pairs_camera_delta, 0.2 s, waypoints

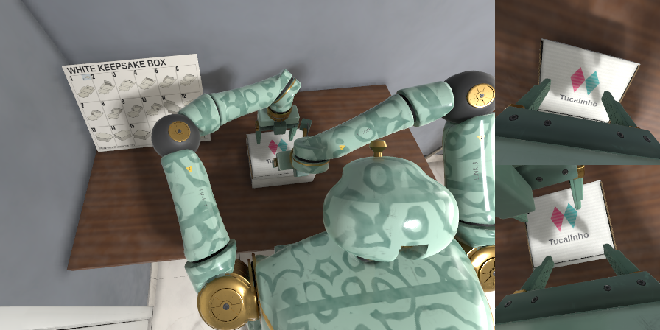R 132 -9 742, -3 7 100, 99 -12 4, 92. L 87 -87 791, 1 49 87, 99 -11 5, 94. Base. Camera 764, -2 -50 -87

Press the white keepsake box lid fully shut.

R: position x=+5 y=-6 z=-10 rotation rx=-1.6 ry=+0.2 rz=-0.1 grip=+3 | L: position x=-5 y=-5 z=-10 rotation rx=+0.6 ry=+0.2 rz=-0.1
